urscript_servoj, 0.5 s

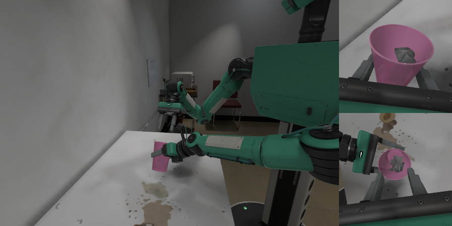R joints -2 38 17 131 -119 92 -13, 476 -357 245, 51 35 -78, 56 -83 0, 47. L joints 72 -4 -107 80 -155 22 24, 532 -317 138, 29 -80 -52, -89 -1 -46, 75. Torso joints 668. Camera 897 254 553, -56 -77 -30, -81 59 -1
servoj([-0.0304, 0.6599, 0.2983, 2.2912, -2.0844, 1.6055, -0.2233]) # right
rq_move(146) # right
servoj([1.2552, -0.0732, -1.8716, 1.3936, -2.6986, 0.3799, 0.4151]) # left
rq_move(81) # left
set_torso([0.668])

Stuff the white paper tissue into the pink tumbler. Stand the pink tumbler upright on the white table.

servoj([-0.0583, 0.7278, 0.4871, 2.1855, -1.9284, 1.6450, -0.3489]) # right
rq_move(53) # right
servoj([0.9589, -0.0071, -1.6289, 1.4131, -2.6394, 0.3310, 0.2982]) # left
rq_move(89) # left
